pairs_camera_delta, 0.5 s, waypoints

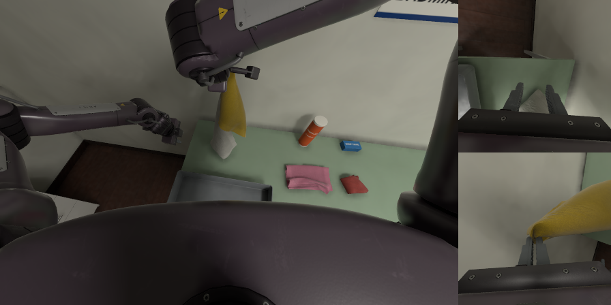R -21 -258 475, 7 -44 89, -6 89 45, 5. L -249 -79 768, 6 14 99, 17 -98 12, 40. Base. Head 0 62. Camera 851, 0 -47 -89

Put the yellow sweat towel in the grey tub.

R: position x=-26 y=+96 z=+30 rotation rx=-8.6 ry=-0.9 rz=+0.5 grip=-1 | L: position x=+3 y=-13 z=+13 | base forward=+0 left=+0 turn_left=+0.0
